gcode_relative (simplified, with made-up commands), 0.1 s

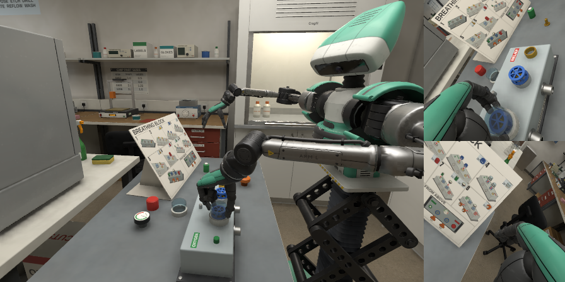R 544 -337 193, 0 0 -100, 100 0 0, 96, tips 15 -12 123, 21 106 124, 4 106 125, -13 107 122, -28 104 102. L 466 313 114, -1 0 -100, -77 64 1, 42, tips 16 -17 124, 24 -74 125, 6 -73 125, -10 -40 59, -21 -40 53. Base. Camera 433 799 438, 10 -95 -28, -99 -11 1

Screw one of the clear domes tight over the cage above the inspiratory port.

T2 G91 G1 X0.0 Y-1.0 Z0.4 A-0.1 B-0.1 C-10.9 S27.4
